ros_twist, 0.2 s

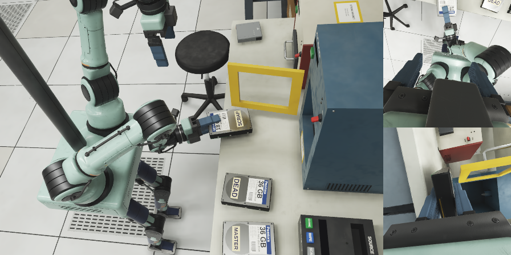R 369 143 42, 92 40 -2, 2 0 100, 30. L 275 113 422, 0 0 -100, 0 -100 0, 94. Camera 518 -506 981, -21 54 -82, 98 13 -16

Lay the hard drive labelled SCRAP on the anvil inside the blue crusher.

right_twist: {linear: {x: 0.137, y: -0.149, z: 0.090}, angular: {x: 0.03, y: -0.02, z: -0.41}}
right_gripper: {position: 0.020}
left_twist: {linear: {x: 0.000, y: 0.000, z: 0.000}, angular: {x: 0.00, y: 0.00, z: 0.00}}
left_gripper: {position: 0.094}
